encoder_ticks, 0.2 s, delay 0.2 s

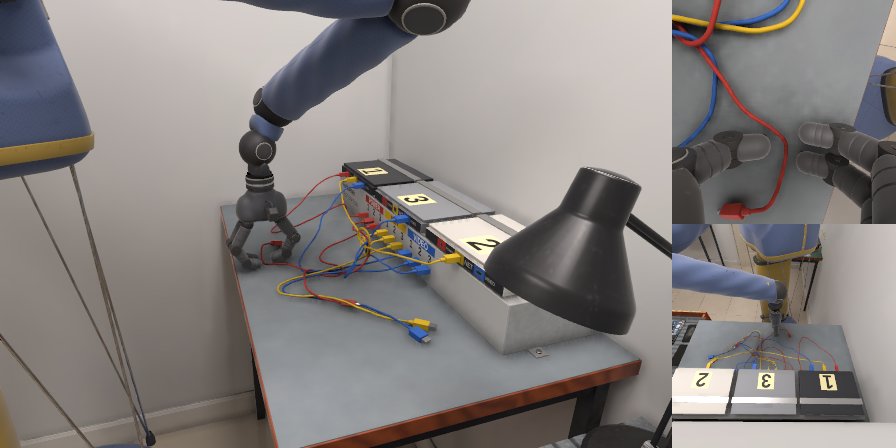R joints 82 52 -122 132 -63 -29 7, 440 -264 7, 0 1 -100, -93 38 0, 25, tips 0 -24 158, 15 23 160, -15 23 160. Torso joints 858. Camera -112 -1038 464, 66 66 -36, 70 -71 -1
2981,2637,665,3553,1332,1723,2129,25,0,-24,158,15,23,160,-15,23,160,858

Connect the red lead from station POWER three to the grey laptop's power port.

3002,2636,665,3569,1319,1736,2155,25,0,-25,158,15,22,160,-15,23,160,860
